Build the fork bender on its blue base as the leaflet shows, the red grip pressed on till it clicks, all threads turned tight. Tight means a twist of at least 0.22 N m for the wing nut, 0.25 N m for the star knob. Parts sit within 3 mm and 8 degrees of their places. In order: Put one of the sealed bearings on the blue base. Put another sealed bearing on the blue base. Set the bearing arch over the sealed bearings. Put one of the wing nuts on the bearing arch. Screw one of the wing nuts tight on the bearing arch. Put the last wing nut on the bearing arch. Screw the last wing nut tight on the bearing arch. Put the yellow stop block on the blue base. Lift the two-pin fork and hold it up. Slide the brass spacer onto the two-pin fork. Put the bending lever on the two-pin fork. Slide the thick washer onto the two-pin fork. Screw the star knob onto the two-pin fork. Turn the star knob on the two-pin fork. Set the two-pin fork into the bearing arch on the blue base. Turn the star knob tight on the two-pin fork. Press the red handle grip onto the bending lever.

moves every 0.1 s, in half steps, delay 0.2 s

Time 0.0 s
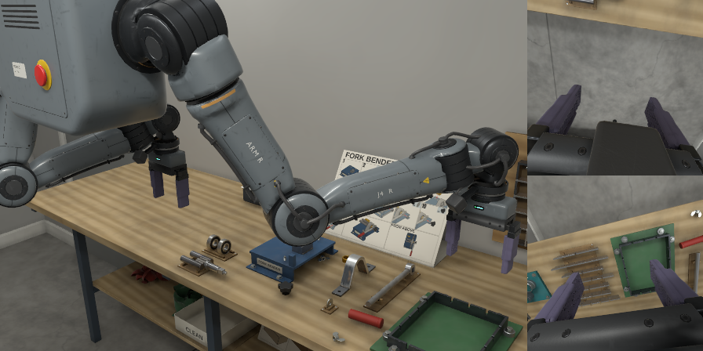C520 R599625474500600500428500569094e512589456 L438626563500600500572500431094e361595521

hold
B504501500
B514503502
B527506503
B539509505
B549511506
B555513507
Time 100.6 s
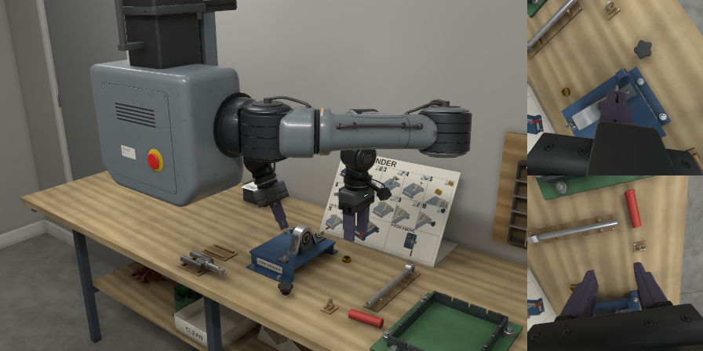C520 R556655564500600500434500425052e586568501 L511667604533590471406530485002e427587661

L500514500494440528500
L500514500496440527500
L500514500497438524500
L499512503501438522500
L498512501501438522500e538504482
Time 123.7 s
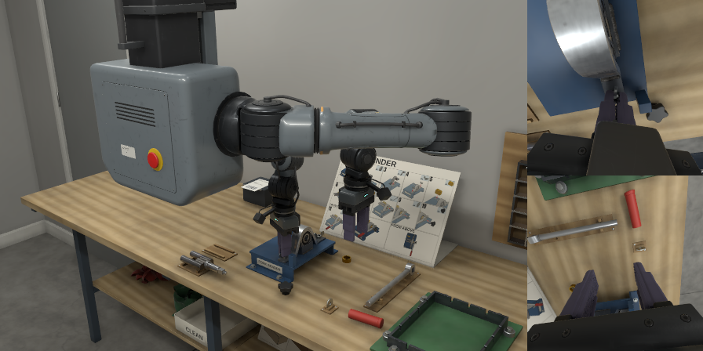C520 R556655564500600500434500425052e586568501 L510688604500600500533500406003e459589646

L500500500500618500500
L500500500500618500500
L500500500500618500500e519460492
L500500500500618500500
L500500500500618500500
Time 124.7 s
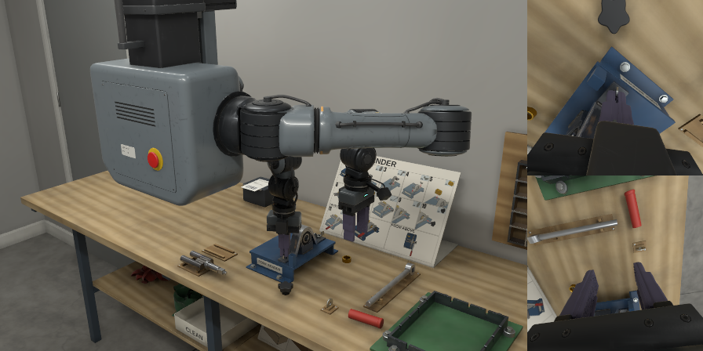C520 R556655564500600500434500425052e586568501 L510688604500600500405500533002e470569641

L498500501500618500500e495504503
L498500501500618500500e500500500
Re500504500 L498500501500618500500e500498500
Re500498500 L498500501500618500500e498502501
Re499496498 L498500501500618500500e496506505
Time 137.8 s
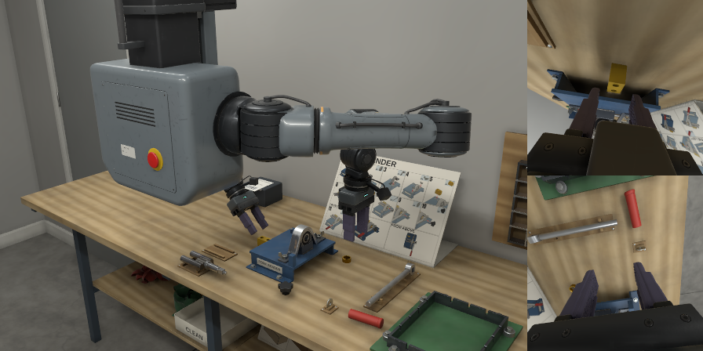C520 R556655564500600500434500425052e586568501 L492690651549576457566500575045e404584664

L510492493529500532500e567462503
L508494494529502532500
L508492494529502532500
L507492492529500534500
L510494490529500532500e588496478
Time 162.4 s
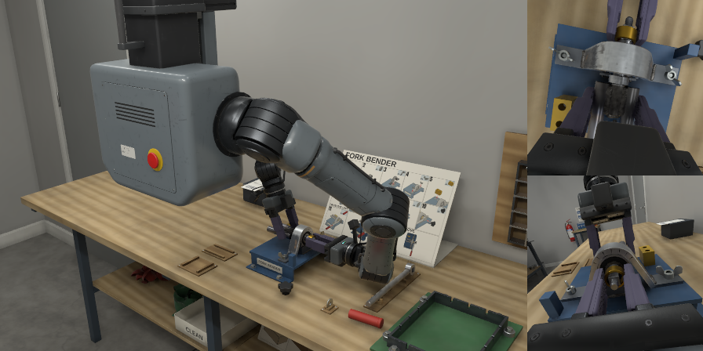C520 R530682615425500566566500575027e564619519 L515684628528593476434500425059e427596658

hold
R499498503
R495498507
R490498512
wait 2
R503498501
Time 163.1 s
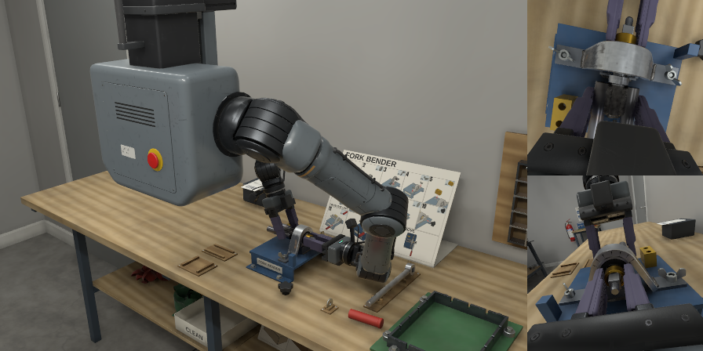C520 R529682617425500566566500575027e564619520 L515684628528593476434500425059e427596658

hold
R503498501502500499512
hold
hold
hold
hold
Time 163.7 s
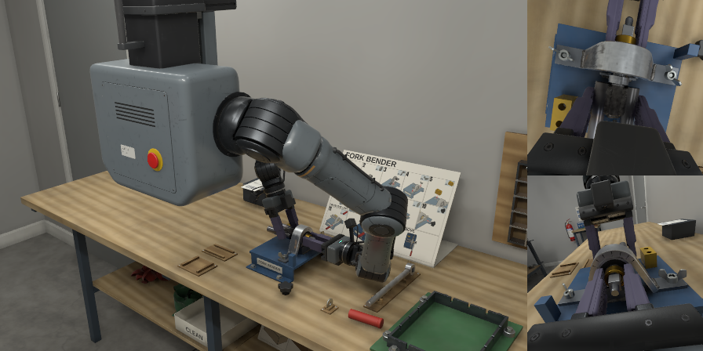C520 R529682617425501566566500575027e564619521 L515684628528593476434500425059e427596658

hold
hold
hold
hold
hold
R520500482
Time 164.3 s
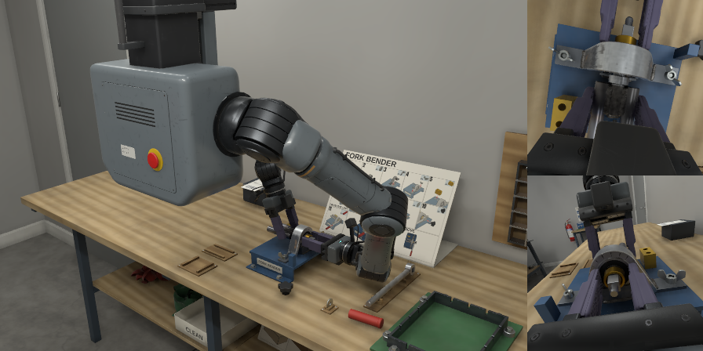C520 R529682617425500566566500575039e564619521 L515684628528593476434500425059e427596658

R539500466498500501495
R547490461487500500500
R542478469475500500500
R535466481462502497500
R524464490451504497500
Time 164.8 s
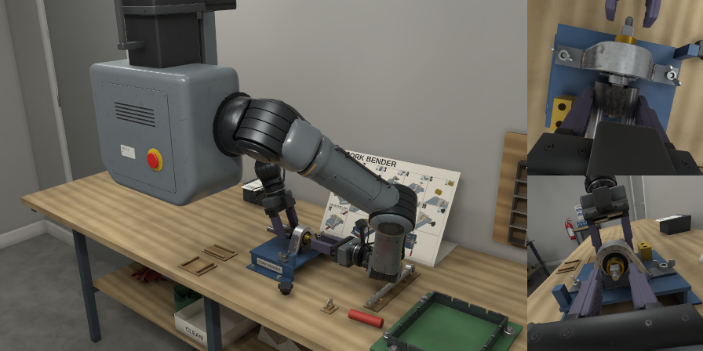C520 R537680610425505566566505575039e568616516 L515684628528593476434500425059e427596658

R526468493447506494500
R533478489447508494500e534410484
R537488485448512496500e524432476
R540498486450514495500e516444487
R544508485451516492500e511454499
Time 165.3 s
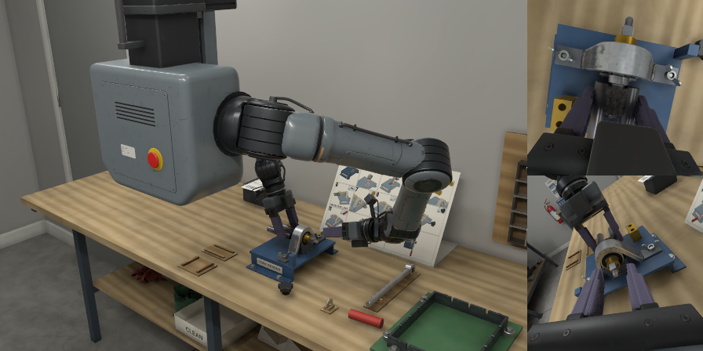C520 R545673607430537562572534561034e582589511 L515684628528593476434500425059e427596658

R552512486451520492500e507464501
R554516483452522491500e505470504
R556516482454524490500e503470510
R557516483455526488500
R556516482455526488500
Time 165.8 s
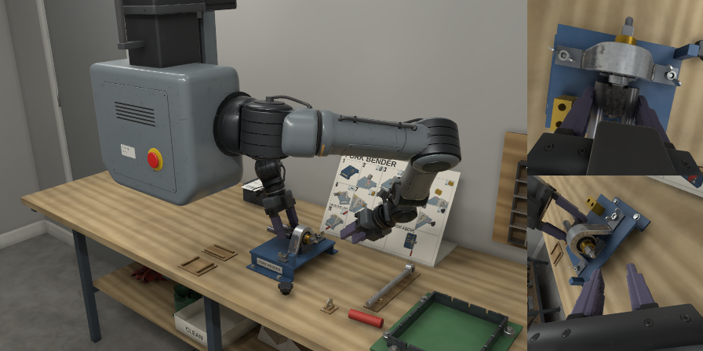C520 R559676602444567549583550526034e585578509 L515684628528593476434500425059e427596658

R556516482458528486500
R559516482460532485500e496490522
R558516481461534482500e496496527
R558514481463534481500
R559512482465534480500
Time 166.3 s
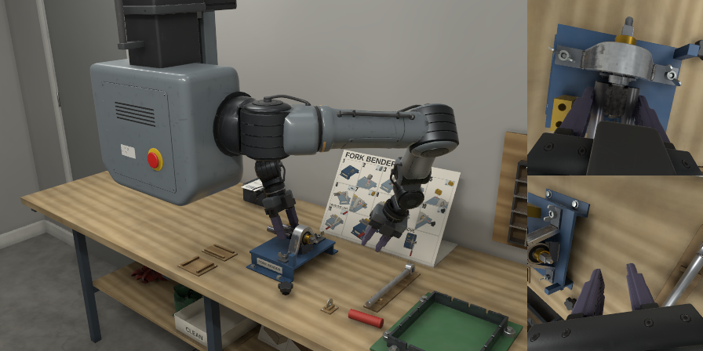C520 R574680596466589531589541482034e585572515 L515684628528593476434500425059e427596658

R556514482466534479500
R550514483469536476500
R548514484472536477500
R541522487479526482500
R533530489488516486500
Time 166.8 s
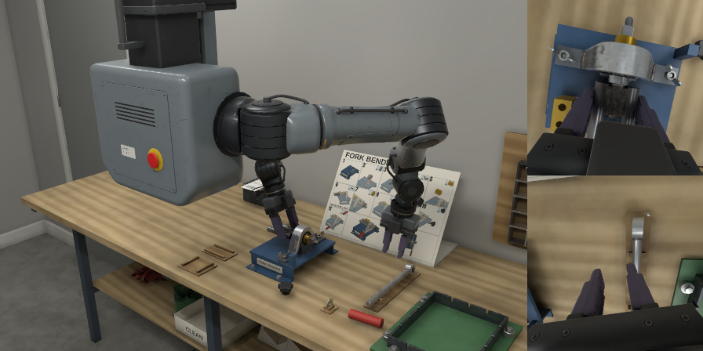C520 R589684591491599508582512443034e582570525 L515684628528593476434500425059e427596658

R517522493
R506508499499502498500
hold
hold
hold
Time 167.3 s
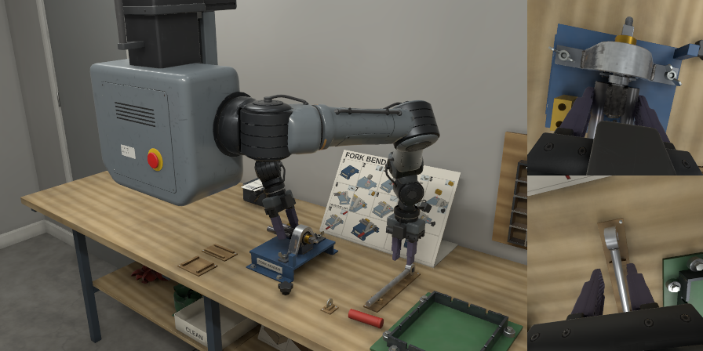C520 R595688589500600500575501434034e580574532 L515684628528593476434500425059e427596658

hold
R493514488
R486528478
R486540478
R492542489
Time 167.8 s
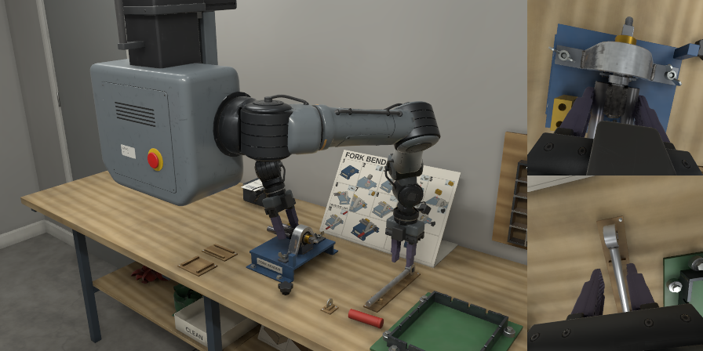C520 R594690587500600500576500434034e580574531 L515684628528593476434500425059e427596658

R496540493
R499534498
R500522500
hold
hold
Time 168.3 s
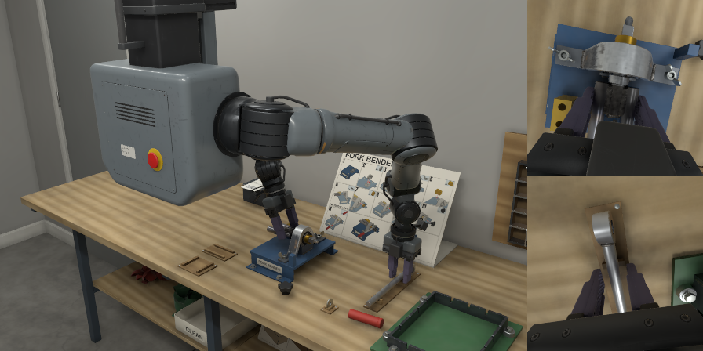C520 R593701585500600500576500434034e579581531 L515684628528593476434500425059e427596658

R501500502499500498473
hold
hold
hold
hold
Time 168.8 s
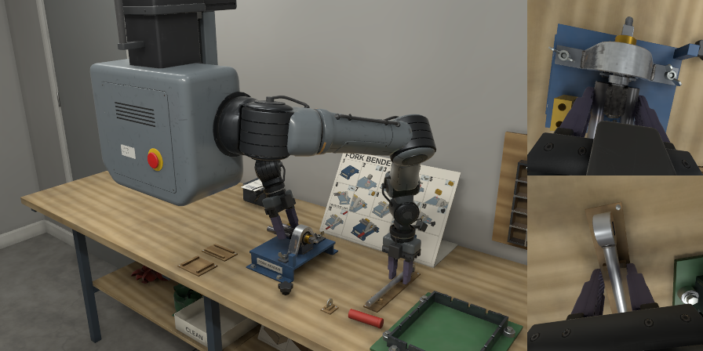C520 R593701585500600500576500435028e578581531 L515684628528593476434500425059e427596658

hold
hold
hold
R496474500
R488454502
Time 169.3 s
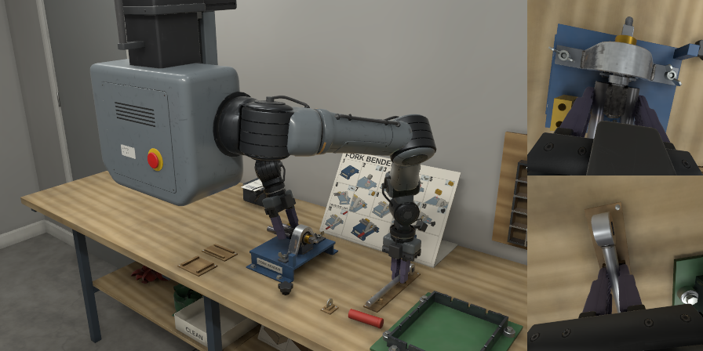C520 R593701585500600500576500434015e578581531 L515684628528593476434500425059e427596658

R462452509
R428462513e504472498
R410468514e500480509
R408472515e497488515
R410472514e494490519
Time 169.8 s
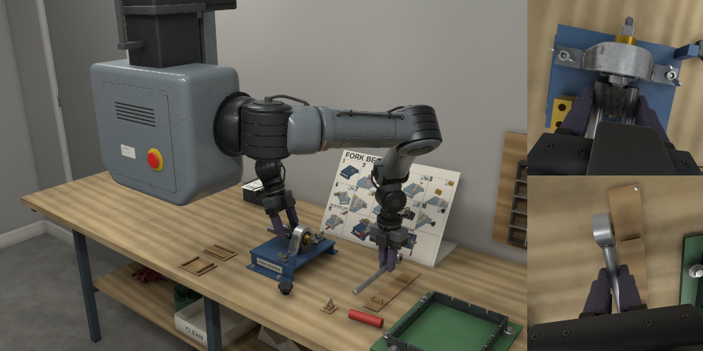C520 R581692586501600501575500434015e580575529 L515684628528593476434500425059e427596658

R410472514499500503500e492490523
R410474514e488494529
R408474515e487494532
R408474515
R410474514
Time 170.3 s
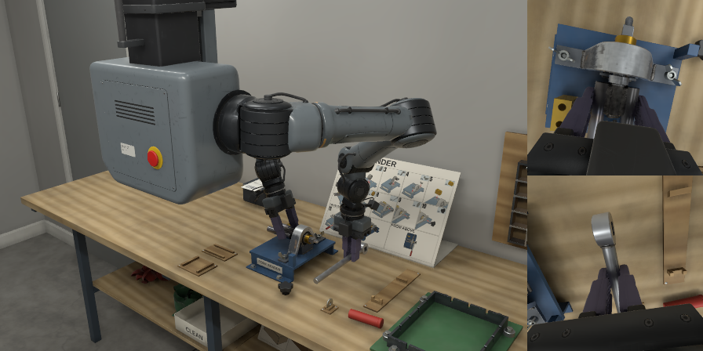C520 R556685590500600500575500434015e579572534 L515684628528593476434500425059e427595658

R417478515
R428486513
R441504518
R458518518
R477516512
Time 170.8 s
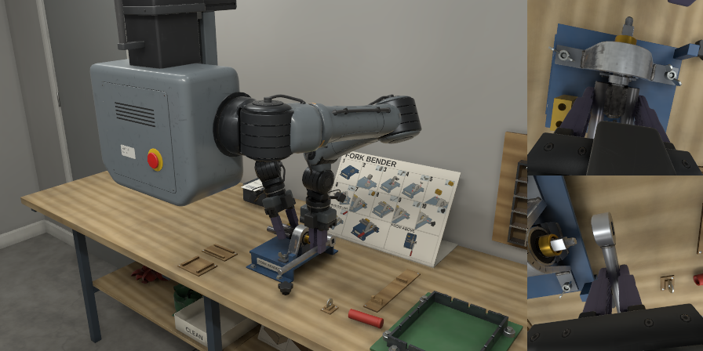C520 R533680594500600500575500434015e573573544 L515684628528593476434500425059e427596658

hold
hold
hold
R493498508504500507500
R487498514507500512500
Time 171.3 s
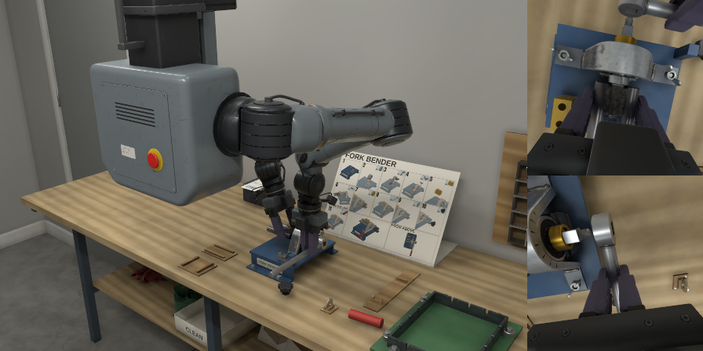C520 R529684596500600500575500434015e570576549 L515684628528593476434500425059e427596658

R486498512
R488498511502500504500
R489496513
R490496512
hold
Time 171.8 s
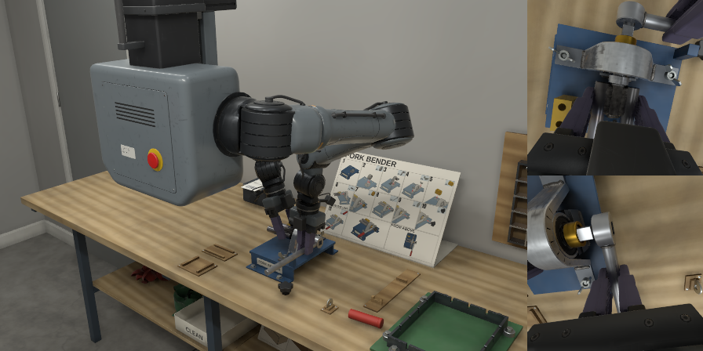C520 R526684599494600504575507434015e571577547 L515684628528593476434500425059e427596658

hold
hold
R497498504
R493498508
R490496510
R491496509
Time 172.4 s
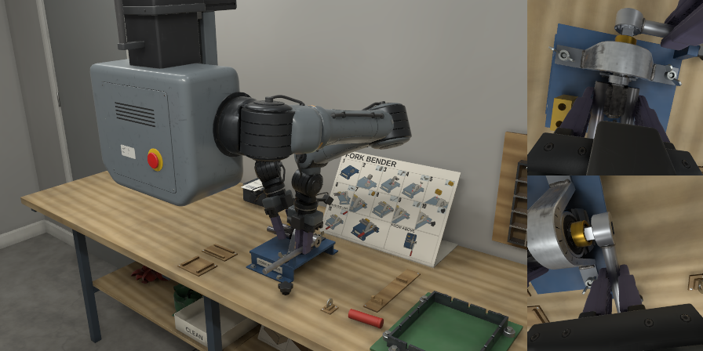C520 R524684600494600504575507434015e569578549 L515684628528593476434500425059e427596658

hold
hold
hold
R500500500500500500510
hold
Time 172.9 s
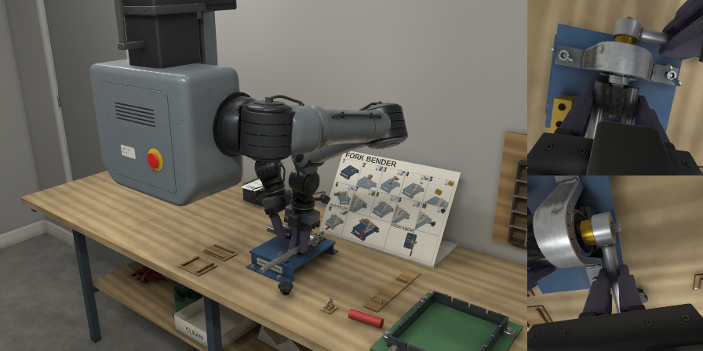C520 R522684602494600504575507434015e568578551 L515684628528593476434500425059e427596658

hold
hold
hold
hold
R501500502
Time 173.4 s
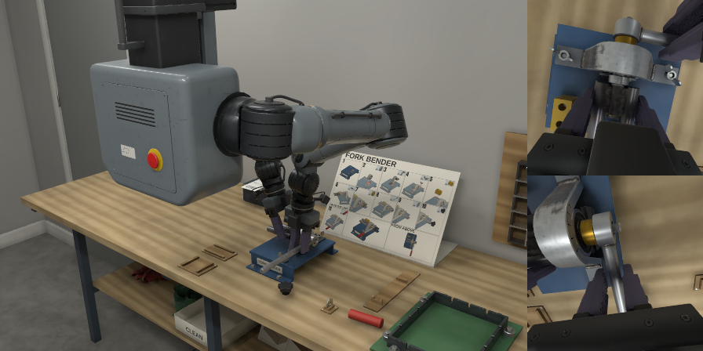C520 R522684602495600504575507434025e568578551 L515684628528593476434500425059e427596658

hold
hold
hold
R503474496e503478501
R505450493500506500519
R515448476497526499500
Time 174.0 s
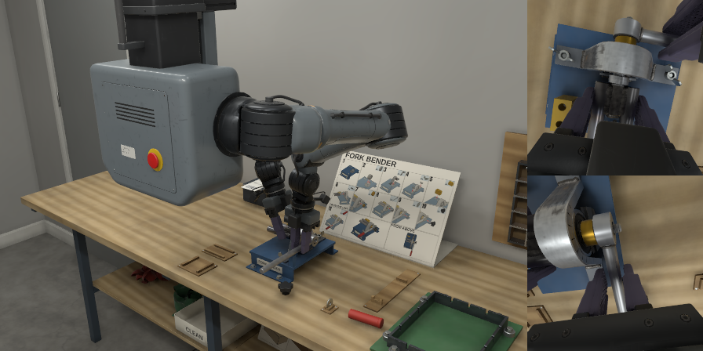C520 R522684602494600504575507434025e568578551 L515684628528593476434500425059e427596658

R519460454496548500500
R523484440496562500500
R525506437496566500500
R525520432496564500500
R525522432496564500500e525514444
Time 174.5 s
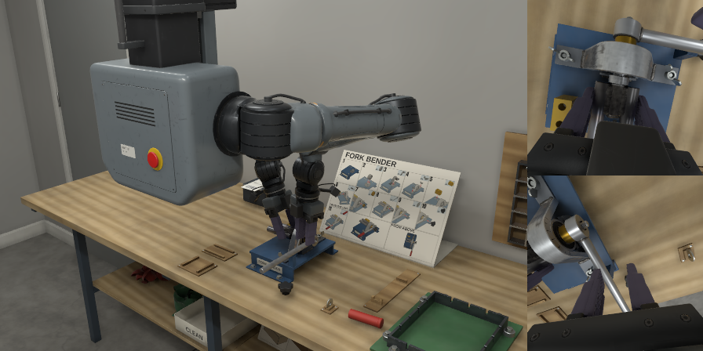C520 R526673593496600504551505414041e574573542 L515684628528593476434500425059e427596658

R526524430496566500500
R527524431496566500500
R527524431497566499500
R526524434496564497500
R524524435496564497500
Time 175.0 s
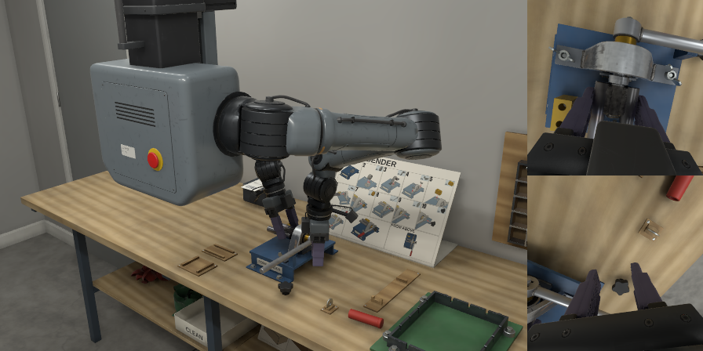C520 R533679574497600502490501400044e581578525 L515684628528593476434500425059e427596658

R521526441497562499500
R518532452497546499500e505512454
R513536466499528498500
R508524482500514500500
R503508494500504500500
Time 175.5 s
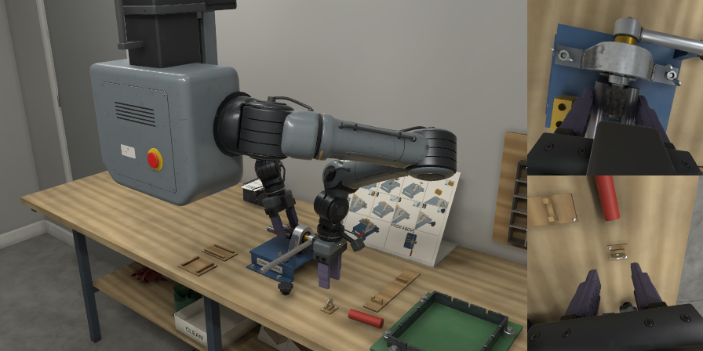C520 R539687557499600500439500421044e584583509 L515684628528593476434500425059e427596658

hold
hold
R501528502
R503554501
R500556500
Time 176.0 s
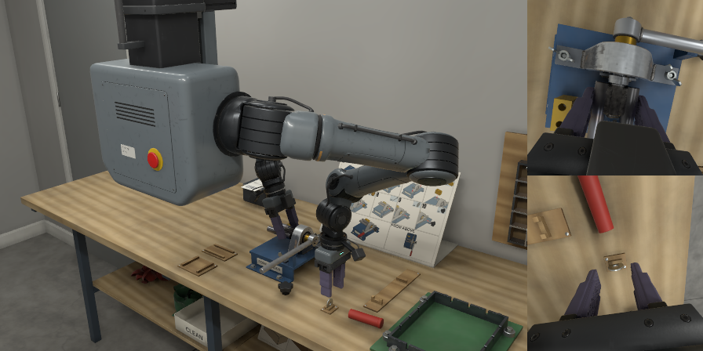C520 R541690555500600500434500425044e584584507 L515684628528593476434500425059e427596658

R500542500
R500524500
hold
hold
R501498502500500500471
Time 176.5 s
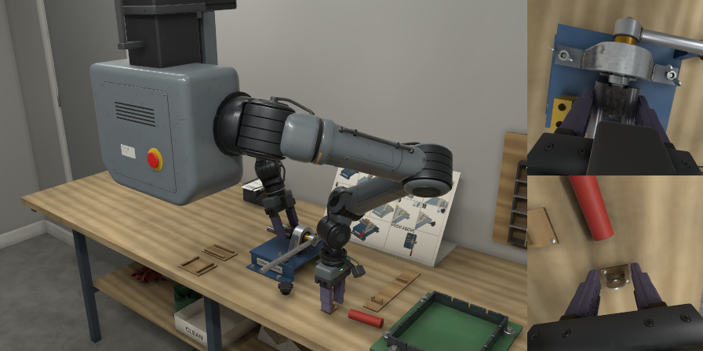C520 R541702554500600500434500425044e582591508 L515684628528593476434500425059e427596658

hold
hold
R501500502
hold
hold
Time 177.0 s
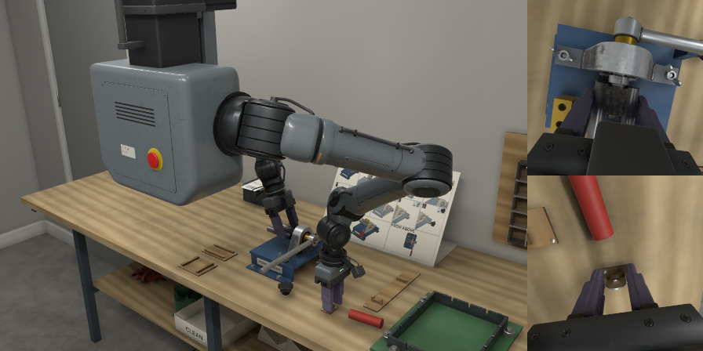C520 R541702554500600500434500425028e582591508 L515684628528593476434500425059e427596658

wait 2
R501476511
R502454526e506472520
R502452555
R504462580
R503464591
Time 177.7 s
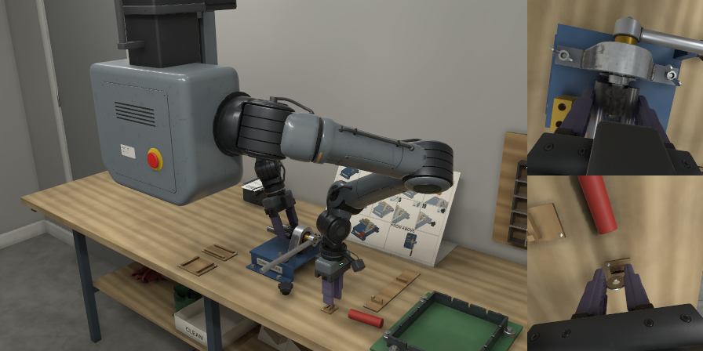C520 R541697557500600500434500425027e583588509 L515684628528593476434500425059e427596658

R504464593
R504464593
R504464593
R503464591
R504468588e474478566
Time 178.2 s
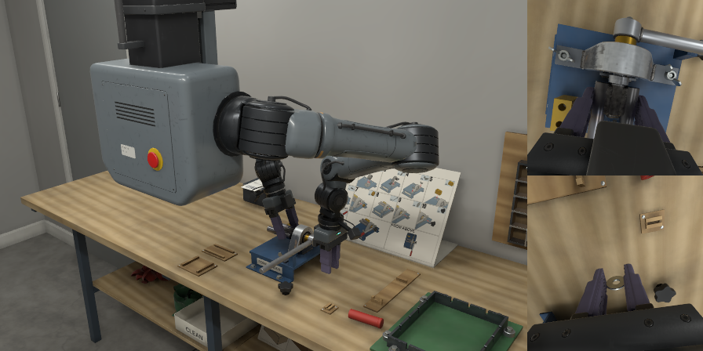C520 R542687581500600500434500425027e579584528 L515684628528593476434500425059e427596658

R500476581
R495490568
R487512548
R483528532
R488522516
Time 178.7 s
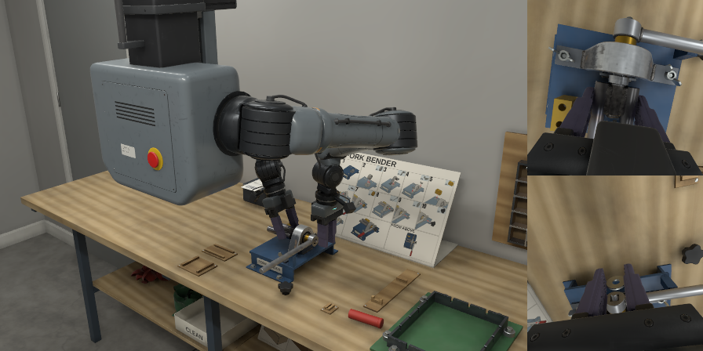C520 R542680603500600500434500425027e572580544 L515684628528593476434500425059e427596658

hold
hold
hold
R497500504
R493500508501500502500
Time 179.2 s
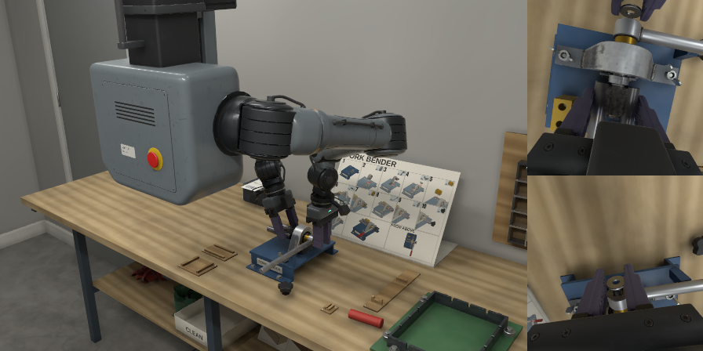C520 R539684608500600500434500425027e568583549 L515684628528593476434500425059e427596658

R493500508
R494498506
R494498506
R494500506
hold
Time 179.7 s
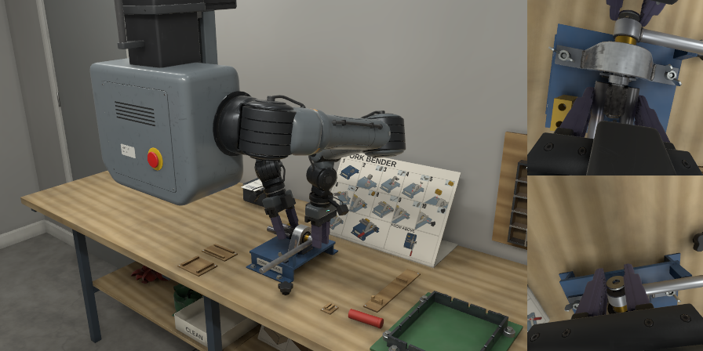C520 R538684609499600500434500425027e568583549 L515684628528593476434500425059e427596658

hold
hold
R501500502500500500512
hold
hold
hold
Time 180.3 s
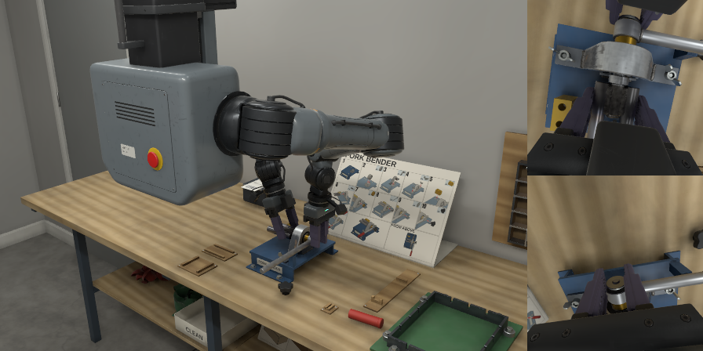C520 R537684610499600500434500425027e567584550 L515684628528593476434500425059e427596658

hold
hold
hold
hold
R499474498
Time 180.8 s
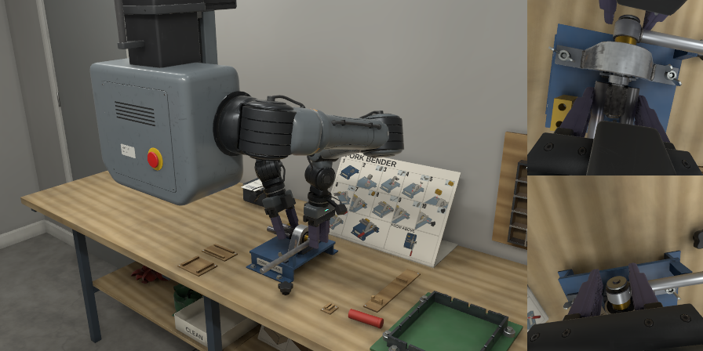C520 R537684610499600500434500425039e567584550 L515684628528593476434500425059e427596658

R497446495500500500513
R491430487e517444493
R478430471500498500500e517434493
R459460449499496498500e514460488
R443496431497496499500e507482492
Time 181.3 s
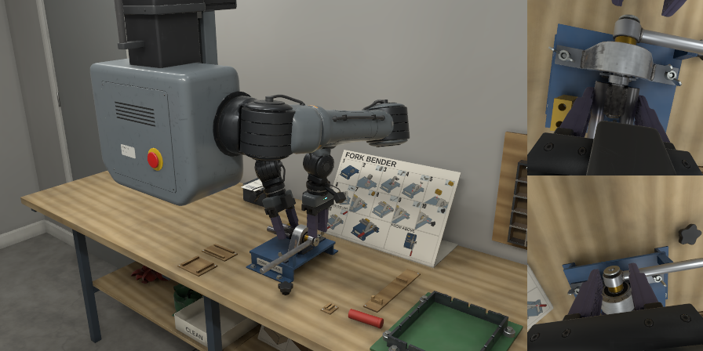C520 R535672607499600501434500425039e569577549 L515684628528593476434500425059e427596658

R437516425498496501500e505496493
R441520427500496500500e503510494
R443526431500496500500e499522498
R447532438
R457552448498496501500
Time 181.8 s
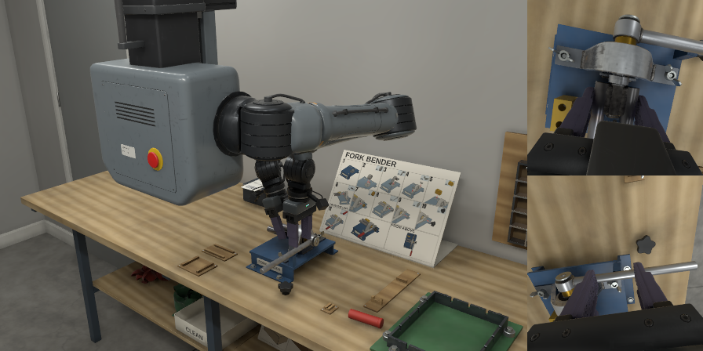C520 R520672589500600501437501422052e572572547 L515684628528593476434500425059e427596658

R468570461
R481574476500498500500
R489564488500498500500e488552495
R495538496e495536491
Re500512496
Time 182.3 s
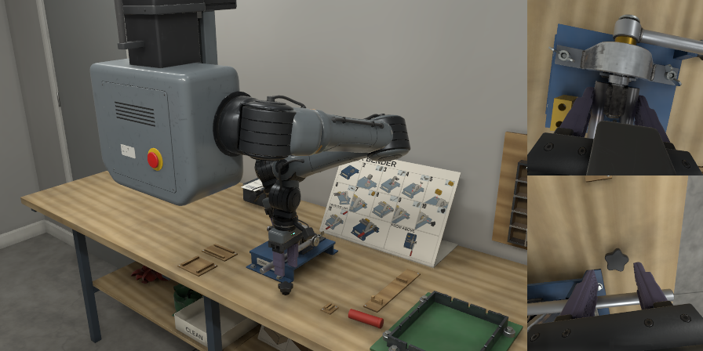C520 R511689577500600500439500421052e569584547 L515684628528593476434500425059e427596658

hold
hold
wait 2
R500522500500500500506
R498544501
R498546501
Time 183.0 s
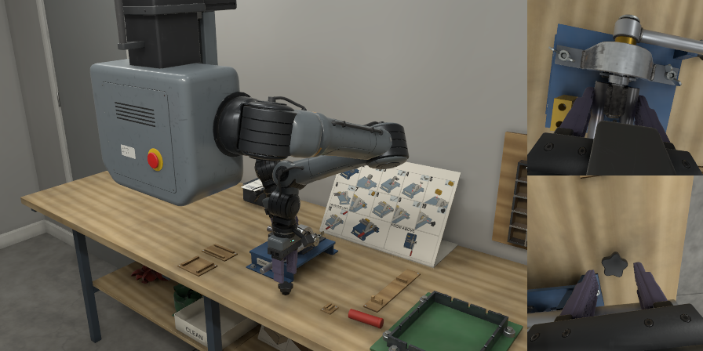C520 R510692577500600500439500420052e568589546 L515684628528593476434500425059e427596658

R501534502
R501516502
hold
R501500502
R501500502500500500471
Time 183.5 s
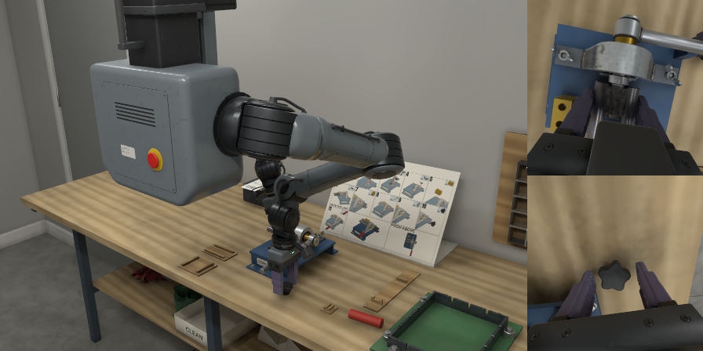C520 R510701577500600500439500420058e566595546 L515684628528593476434500425059e427596658

hold
R500500500
hold
hold
hold
hold
